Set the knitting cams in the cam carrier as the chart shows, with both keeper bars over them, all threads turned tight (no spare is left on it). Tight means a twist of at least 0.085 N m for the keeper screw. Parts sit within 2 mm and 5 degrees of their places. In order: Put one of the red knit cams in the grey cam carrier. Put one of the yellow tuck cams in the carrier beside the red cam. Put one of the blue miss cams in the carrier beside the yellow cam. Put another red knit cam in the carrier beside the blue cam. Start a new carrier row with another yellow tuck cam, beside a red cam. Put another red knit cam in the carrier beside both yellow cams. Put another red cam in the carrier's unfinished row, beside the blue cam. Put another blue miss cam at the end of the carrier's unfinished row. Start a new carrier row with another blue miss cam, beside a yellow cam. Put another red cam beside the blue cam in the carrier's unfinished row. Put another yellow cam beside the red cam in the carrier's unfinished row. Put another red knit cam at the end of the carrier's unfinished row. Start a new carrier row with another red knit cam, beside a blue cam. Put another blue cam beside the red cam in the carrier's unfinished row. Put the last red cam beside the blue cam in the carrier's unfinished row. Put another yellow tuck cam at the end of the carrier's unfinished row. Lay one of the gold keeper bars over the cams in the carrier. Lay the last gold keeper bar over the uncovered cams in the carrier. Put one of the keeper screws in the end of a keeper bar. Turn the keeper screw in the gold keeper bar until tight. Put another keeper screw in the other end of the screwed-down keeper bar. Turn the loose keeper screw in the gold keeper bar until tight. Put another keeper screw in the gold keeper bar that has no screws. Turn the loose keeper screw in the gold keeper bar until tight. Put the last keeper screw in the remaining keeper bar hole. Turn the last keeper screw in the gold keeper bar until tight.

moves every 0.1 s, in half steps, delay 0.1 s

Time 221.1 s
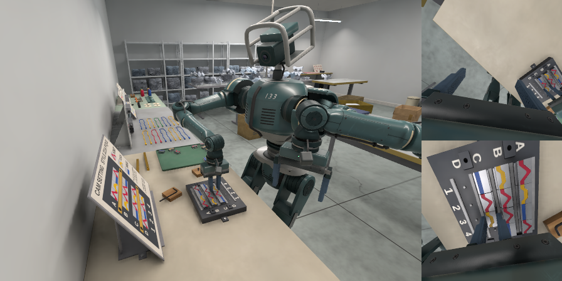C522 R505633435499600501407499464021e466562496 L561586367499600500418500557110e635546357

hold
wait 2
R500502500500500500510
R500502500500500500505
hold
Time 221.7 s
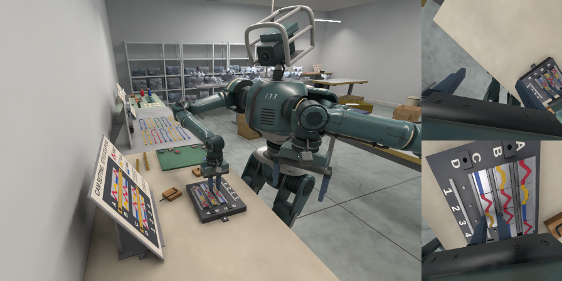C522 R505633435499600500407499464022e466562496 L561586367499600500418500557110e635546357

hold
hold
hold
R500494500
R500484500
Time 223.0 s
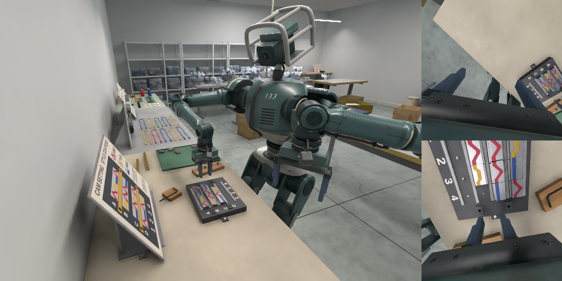C522 R493627457499600500410499456034e461556519 L561586367499600500418499557110e635546357

R441502615502486501500
R439500615502488501500
R438500616502488501500
R438500616500486500500
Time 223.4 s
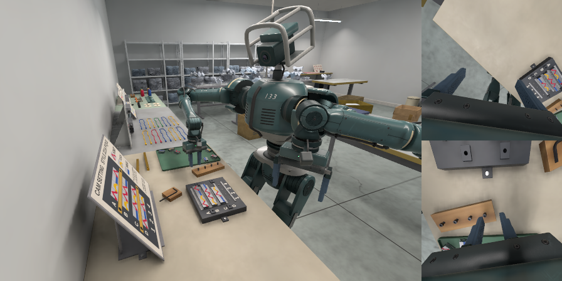C522 R478627486499600500416499446034e468551557 L561586367499600500418499557110e635546357

R441502615500486500500
R441500615502488501500
R438500616502486501500
R438500616502486501500
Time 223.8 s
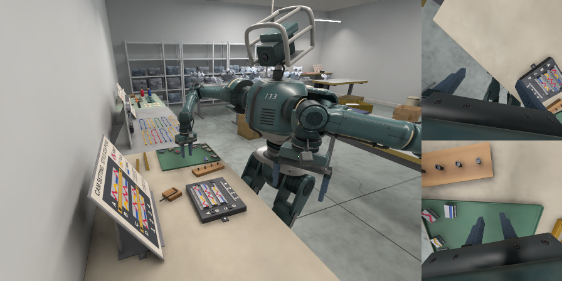C522 R467627508500600499421499439034e481550576 L561586367499600500418499557110e635546357

R438500616502486501500
R441500615502486501500
R448508601502488501500
R460518577502492501500
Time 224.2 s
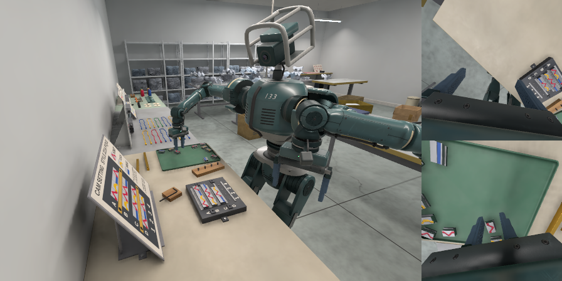C522 R454628533500600500427500431034e496549588 L561586367499600500418499557110e635546357

R474524548500494500500
R489526522
R496520505
hold
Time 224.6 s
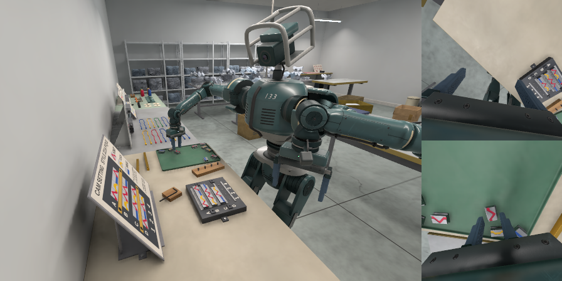C522 R449633542500600499430500429034e499549590 L561586367499600500418500557110e635546357

R501502498
hold
hold
R500510500
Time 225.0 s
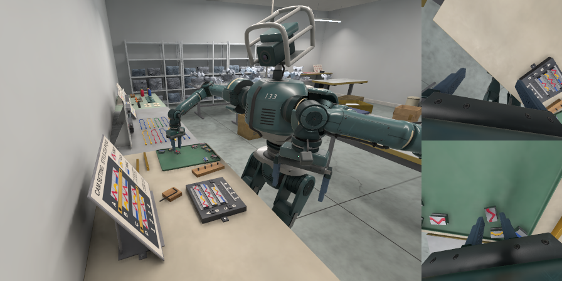C522 R449633542500600500430500429034e499549590 L561586367499600500418500557110e635546357

R500520500500502500500
R500524500
R500522500
R500514500
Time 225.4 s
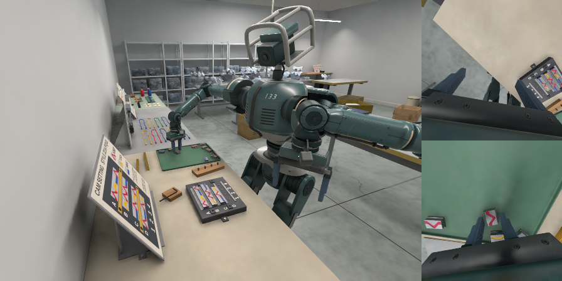C522 R449637542500600500429500429034e497549589 L561586367499600500418500557110e635546357

hold
hold
R502500501500500500478
hold
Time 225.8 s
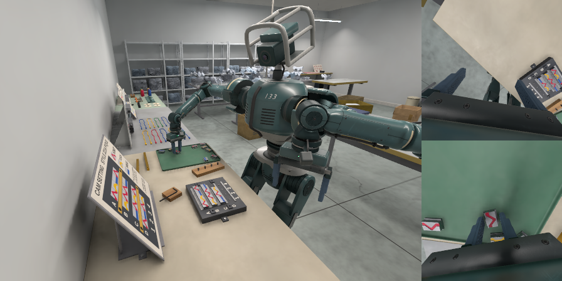C522 R449638542500600500429500429034e497549588 L561586367499600500418500557110e635546357

R500500500
hold
hold
hold
R500488500
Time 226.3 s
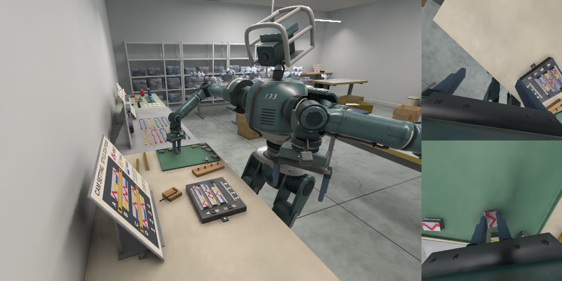C522 R449638542500600500429500429021e497549588 L561586367499600500418500557110e635546357

R501474498
R505452491
R511438478500504500500
R528452446500508500500
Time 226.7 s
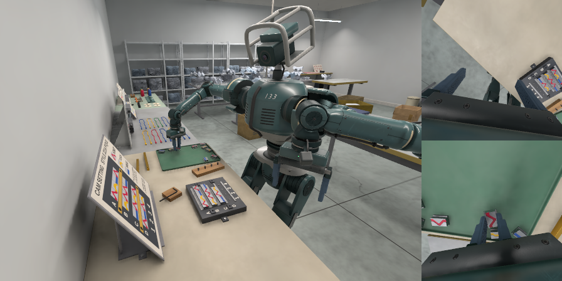C522 R450631540500600500429500430021e499549590 L561586367499600500418500557110e635546357

R545478414500510500500
R557494391500512500500
R563498380500514500500
R567500375501516498500
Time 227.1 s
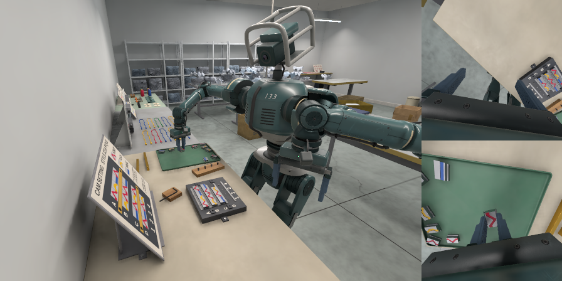C522 R460626521499600500423499436021e494549587 L561586367499600500418500557110e635546357

R569500375501516498500e413514419
R567500375498516499500e415512407
R566498377498516499500e419514389
R568500377498516499500e427518370
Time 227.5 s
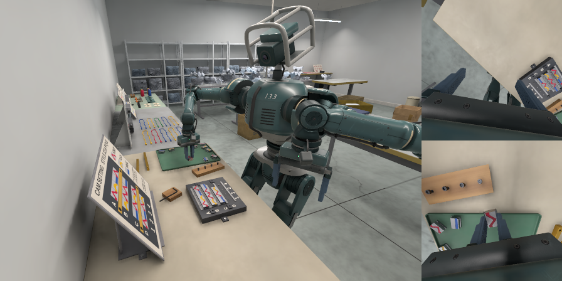C522 R475626493499600501417500445021e476552569 L561586367499600500418500557110e635546357

R566500377500516500500
R567500375498516499500
R566500377498516499500
R565498380500514500500
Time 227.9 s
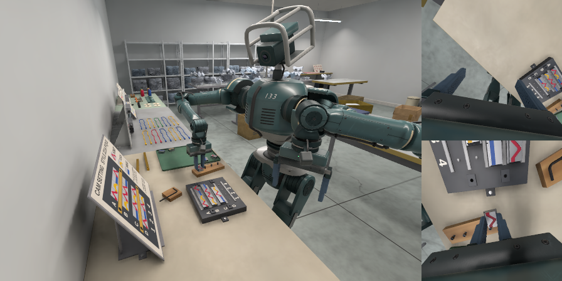C522 R489626466499600501411499455021e462557539 L561586367500600500418500557110e635546357

R561498387500514500500e502514361
R547502416498510499500
R528508448498506499500
R512512477
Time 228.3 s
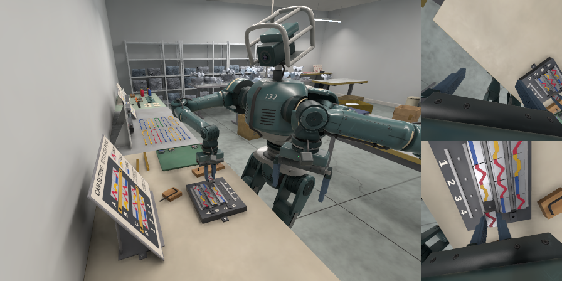C522 R501627446499600501407499463021e462561510 L561586367499600500418500557110e635546357

R503514492
hold
hold
hold
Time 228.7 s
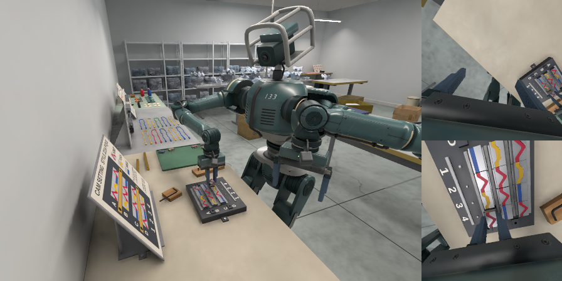C522 R501629444499600501407499464021e463563507 L561586367499600500418500557110e635546357

hold
R500504500
R500510500
R500514500
R501516498
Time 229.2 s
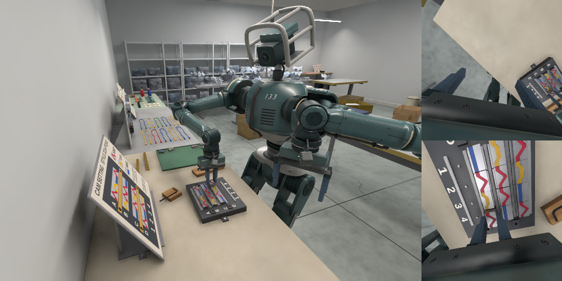C522 R501631444499600501407499464021e463564507 L561586367499600500418500557110e635546357

R501514498
R500510500
R500508500
R500506500
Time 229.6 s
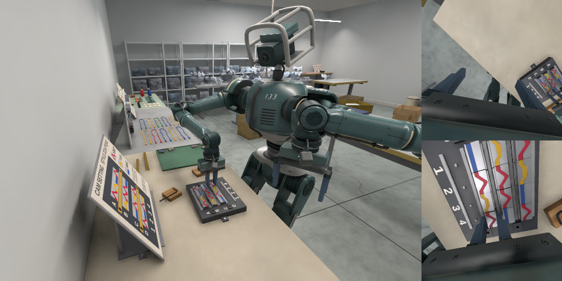C522 R501633443499600501407499464021e464565506 L561586367499600500418500557110e635546357

hold
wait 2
R500504500501500498510
R500502500501500498505
hold
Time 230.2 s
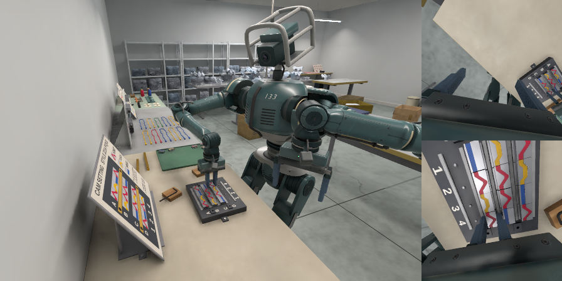C522 R501634443499600500407499464023e464565506 L561586367499600500418500557110e635546357

hold
R500494500
R500484500
R499474504500502500500
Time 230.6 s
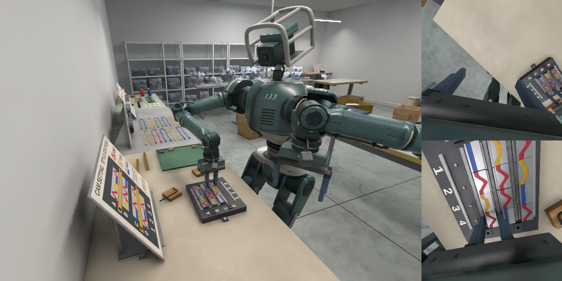C522 R501633443499600501407500464026e464565506 L561586367499600500418500557110e635546357

R496470511500504500500
R486476535500512500500
R471488568500526500500
R462498597500536500508
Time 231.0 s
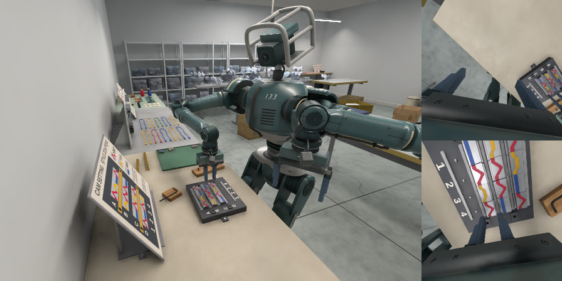C522 R499627449499600500404499470026e462562511 L561586367499600500418499557110e635546357

R458502615500542500500
R457500623500544500500e517482647
R458500625502546501500e531476647
R462500627503546499500e550476647
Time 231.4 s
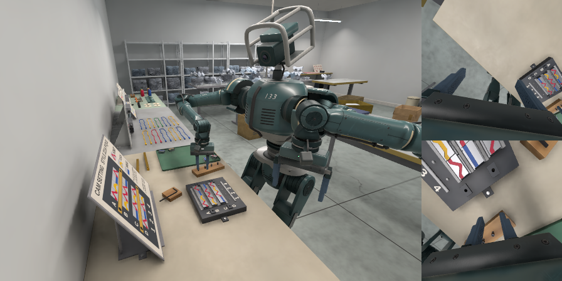C522 R490627474499600500400499502034e463560539 L561586367499600500418499557110e635546357

R463500629503546499500e570476645
R467500630500544500500e591474640
R472502630500544500500e603468627
R474500630502546501500
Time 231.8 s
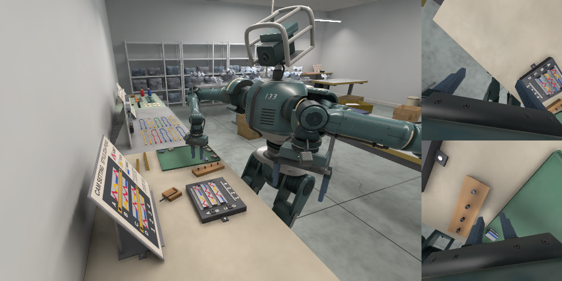C522 R483628502500600500407500536034e478554571 L561586367499600500418499557110e635546357

R474500630502546501500
R477500632502546501500
R479500632500546500500
R484500632500544500500
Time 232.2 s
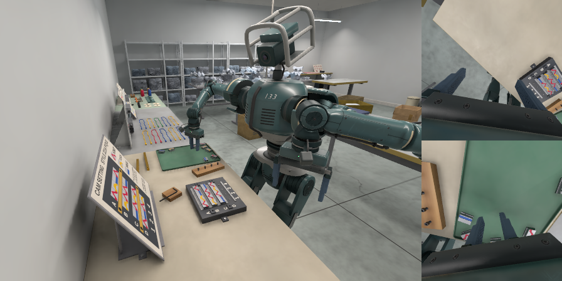C522 R477627531500600500425500566034e504547592 L561586367499600500418499557110e635546357

R488500633502544501500e605476526
R491506617502540501500e580488514
R494518589500530500500
R496526556500520500500
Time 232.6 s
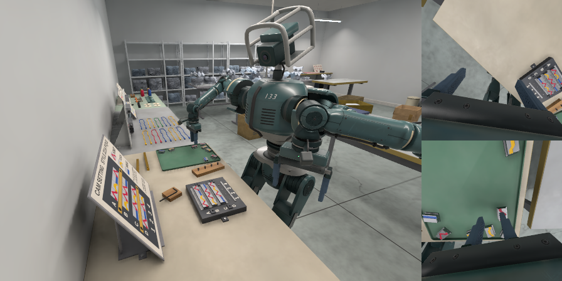C522 R475629557500600500448500586034e526541599 L562586367499600500418499557110e635546357

R498526525
R500520506502502501500
hold
hold
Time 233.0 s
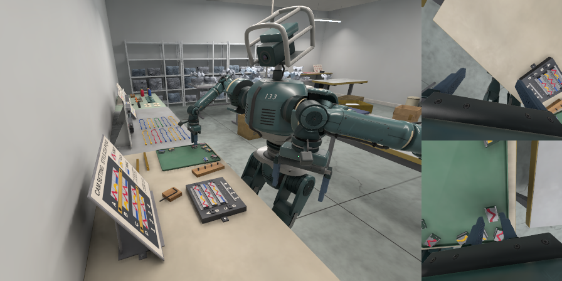C522 R475633562500600500454500589034e528540599 L561586367499600500418500557110e635546357

hold
hold
R500510500
R500520500
R500524500500498500500
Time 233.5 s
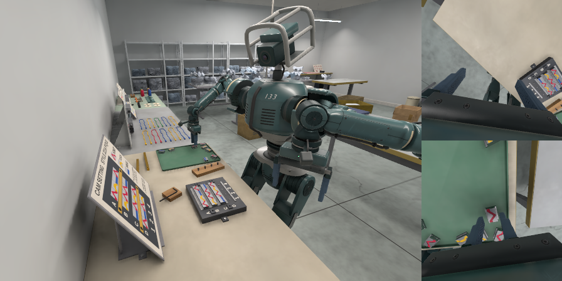C522 R475634562500600500454500589034e527541599 L561586367499600500418500557110e635546357

R499522502
R500514500
hold
R500500500
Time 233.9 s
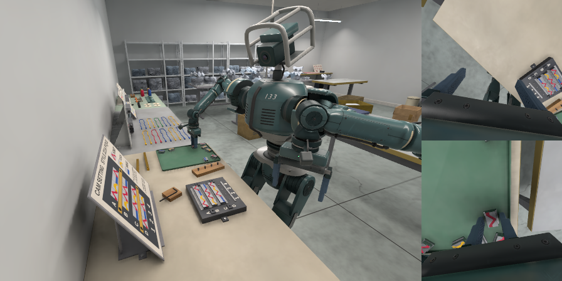C522 R474639562500600500453500588034e525541599 L561586367499600500418500557110e635546357

R500500500500500500478
hold
R500500500
hold
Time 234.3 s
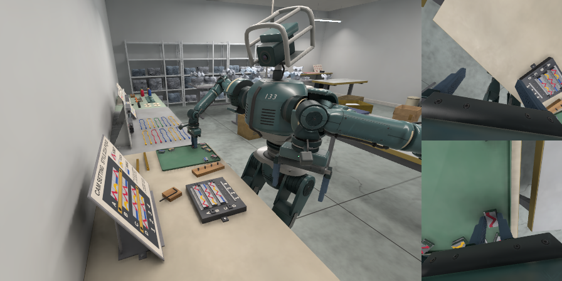C522 R475639562500600500453500588022e524541599 L561586367499600500418500557110e635546357

hold
hold
R500488500
R501472498
R501452492500498500500e528496505
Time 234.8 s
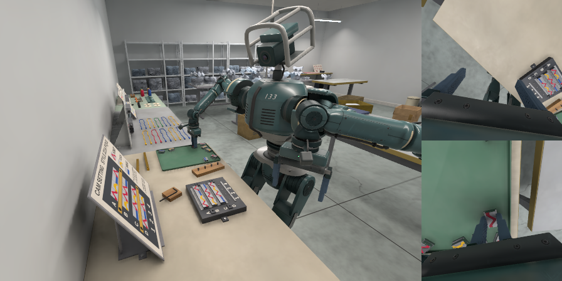C522 R474638562500600500453500588021e525541599 L561586367499600500418500557110e635546357

R499440477500494500500e520500503
R501456441500484500500e486508497
R506480407501474498500
R507492382500468500500
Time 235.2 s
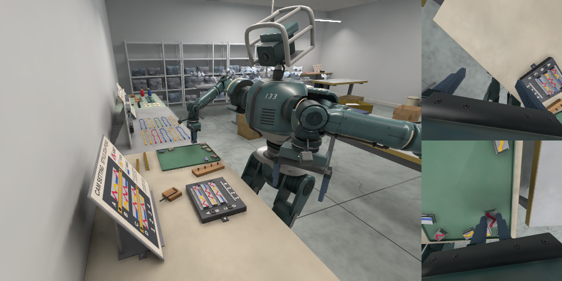C522 R475627553500600500445500584021e523542599 L562586367499600500418500557110e635546357

R511498371500464500500
R517500367500462500500
R519500365498462499500
R523500367498464499500
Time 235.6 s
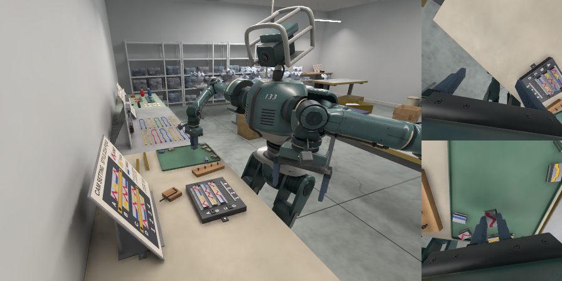C522 R477626529500600501427499568021e505546593 L561586367499600500418500557110e635546357

R527500368498464499500e376534404
R533500368500462500500e380530384
R535498368500462500500e394532368
R541500370501462498500e411528357
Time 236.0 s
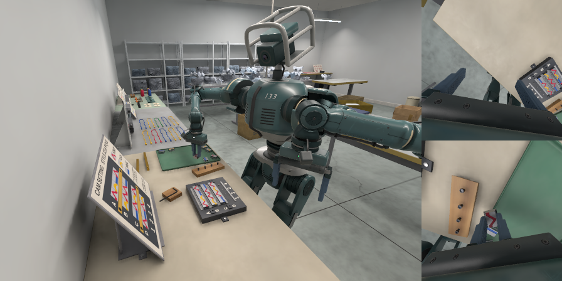C522 R483626500499600501411499545021e478554572 L561586367499600500418500557110e635546357

R544500373498462499500
R548500375498464499500
R552498374498464499500
R554498375498462499500
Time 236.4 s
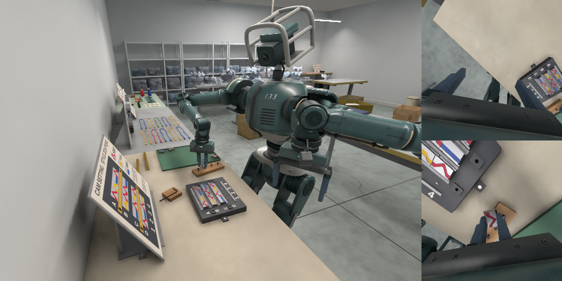C522 R494627469500600501401500516021e462561531 L561586367500600500418500557110e635546357

R557498378498462499500e503510351
R562500382500462500500e517502354
R564500382499462502500e531504363
R567498387498464499500
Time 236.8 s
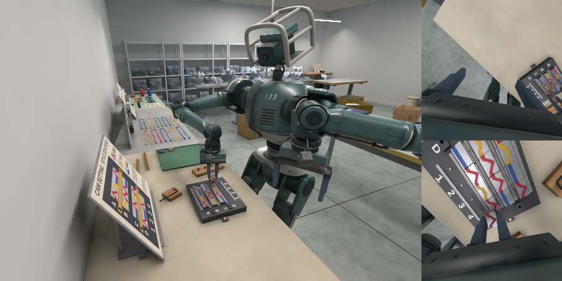C522 R505627445499600501400500491021e463562506 L561586367500600500418500557110e635546357

R564500397498466499500
R549504423498474499500
R530508453498484499500
R513512479
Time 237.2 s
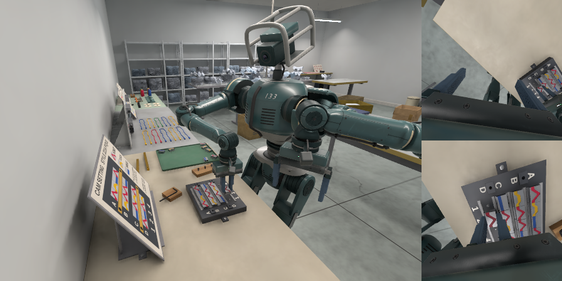C522 R518627424499600501406500467021e473564482 L561586367499600500418500557110e635546357

R502512494
R498508499
hold
hold
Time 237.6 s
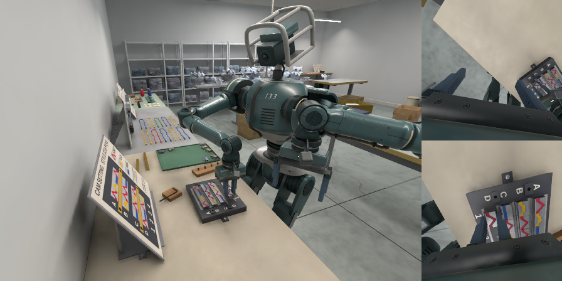C522 R520629421499600501407500464021e475565480 L561586367499600500418500557110e635546357

hold
R500504500
R500510500
R500514500500498500500
R500514500
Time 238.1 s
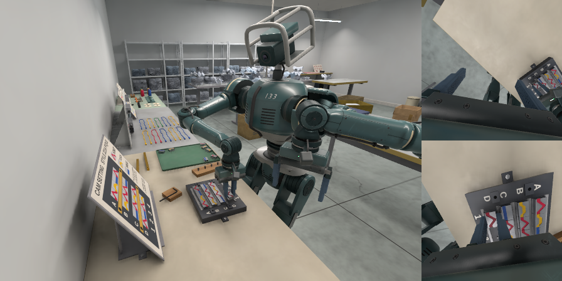C522 R520630421499600501407499464021e475566480 L561586367499600500418500557110e635546357

R500514500
R500512500
R500508500
R500506500
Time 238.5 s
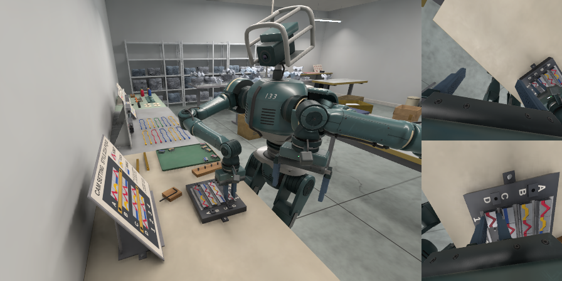C522 R520633421499600501407500463021e476567480 L561586367499600500418500557110e635546357

hold
hold
hold
R500500500
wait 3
R500502500500500500510
R500502500500500500505
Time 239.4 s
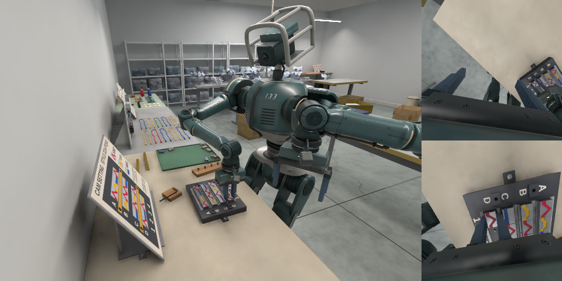C522 R520634421499600501407499463021e476567480 L561586367499600500418500557110e635546357

R500504500
hold
R500496500
R500486500
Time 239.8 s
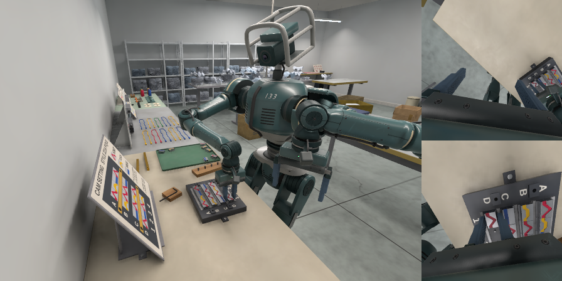C522 R520634421499600501407499463026e476567480 L561586367499600500418500557110e635546357

R497476503
R493470508
R482472523500494500500
R460484552500486500500
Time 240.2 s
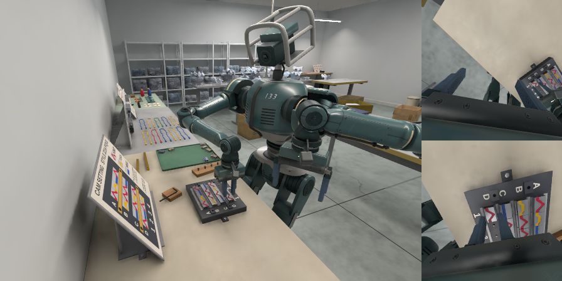C522 R519629422499600500407499463026e475565481 L561586367499600500418500557110e635546357

R438496579500480500508
R424500597500476500500
R419500606500474500500
R417502610500474500500
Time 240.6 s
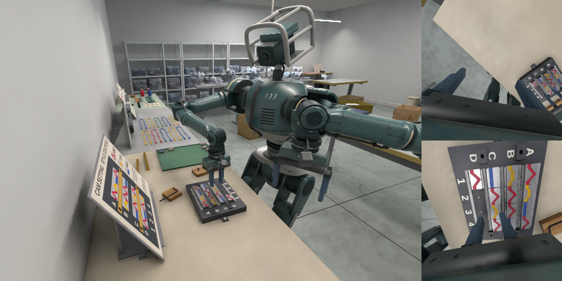C522 R505627440499600500414499449034e465562499 L561586367499600500418499557110e635546357

R417502610500474500500
R416500607502474501500
R416500607502474501500
R415500609502472501500e524470632
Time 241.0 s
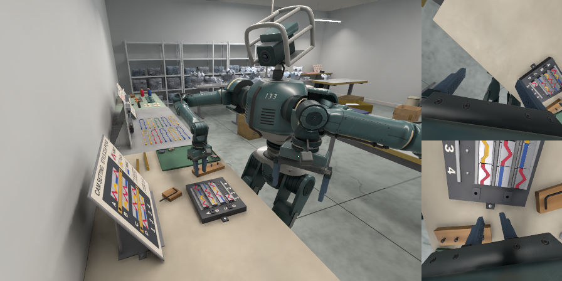C522 R486627464499600500426499433034e461557529 L561586367499600500418499557110e635546357

R415500609500472500500
R415500609500474500500
R415502609501474503500
R415502609501472503500
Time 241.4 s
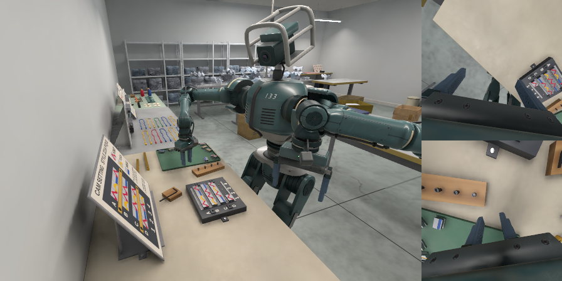C522 R468627488500600499441499419034e469552557 L561586367499600500418499557110e635546357

R415500609502472501500
R415500609502472501500
R416500607502472501500
R416500607502472501500
